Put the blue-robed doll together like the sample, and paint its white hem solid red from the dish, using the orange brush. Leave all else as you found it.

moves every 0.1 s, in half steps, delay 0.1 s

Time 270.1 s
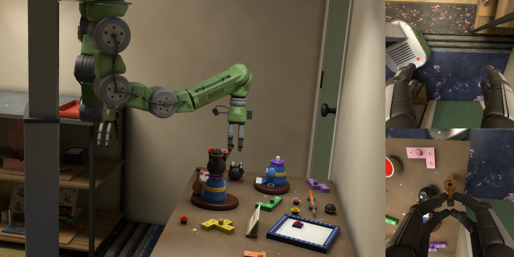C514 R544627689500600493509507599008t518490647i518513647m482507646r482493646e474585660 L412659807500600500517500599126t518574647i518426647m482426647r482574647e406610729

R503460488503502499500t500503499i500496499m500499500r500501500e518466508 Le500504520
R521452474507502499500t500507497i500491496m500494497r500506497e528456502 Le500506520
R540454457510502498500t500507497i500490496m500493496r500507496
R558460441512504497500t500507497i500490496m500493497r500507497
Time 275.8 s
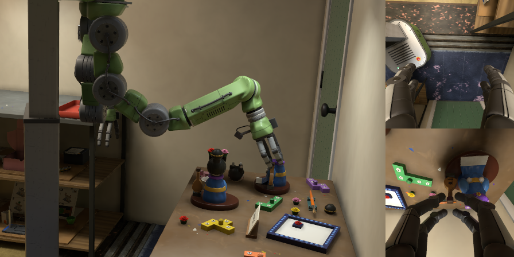C514 R572624642544589488521503598018t518484647i518518647m482514646r482486646e471597643 L412659807500600500517500599126t518574647i518426647m482426647r482574647e406610729

R481466513502516505500m500502500r500498500
R470488528506536511500
R459508541510558518500
R456520548514576522500
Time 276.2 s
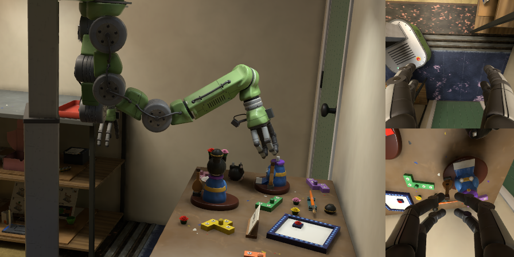C514 R566619647536592483540502592018t518484647i518517647m482516647r482484647e472594646 L412659807500600500516500599126t518574647i518426647m482426647r482574647e406610729

R455522550520586523500
R454526547526590521500
R453528545527592517500
R449530545530590512500e508488510 Le500504520
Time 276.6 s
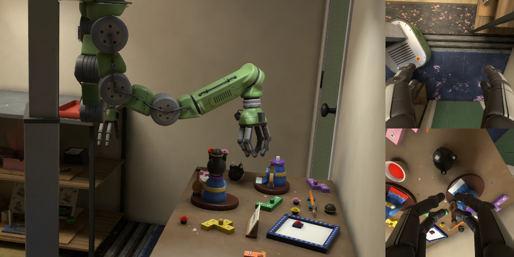C514 R556624658509598483587500549018t518484647i518517647m482516647r482484647e477589651 L412660807500600500517500599126t518574647i518426647m482426647r482574647e406610729

R448528546528580506500e489496506 Le500506520
R453526540521558503500e485508509
R464520530513532501500e491514511
R480512515506514501500e501508512
